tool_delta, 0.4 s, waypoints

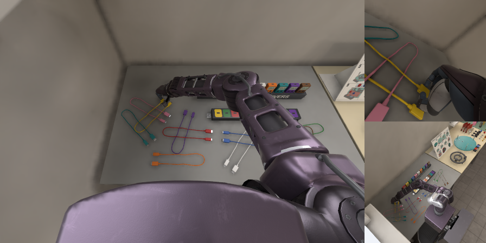R -100 623 440, -2 100 2, -75 -3 66, 6, tips 15 25 91, 15 50 92, 6 37 58, -8 34 52, -17 33 47. Base. Head 0 63. Camera 1430, 0 89 45, 100 0 0

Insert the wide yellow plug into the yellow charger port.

R500501458500500500494t501507497i501493497m500500496r500500497l500501497 E501500
